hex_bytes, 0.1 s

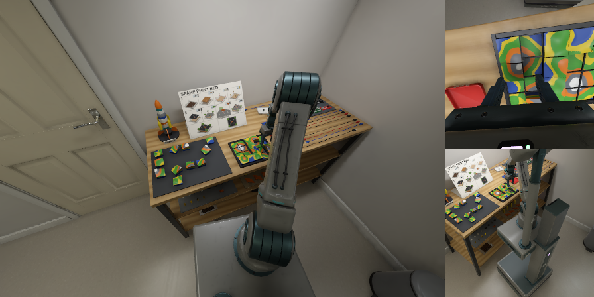R 264 641 614, 1 100 1, -95 1 -30, 55. Base. Camera 715, 0 75 66, 100 0 0

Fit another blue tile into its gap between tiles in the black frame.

7B49287CD8007FF85D7F3800800800
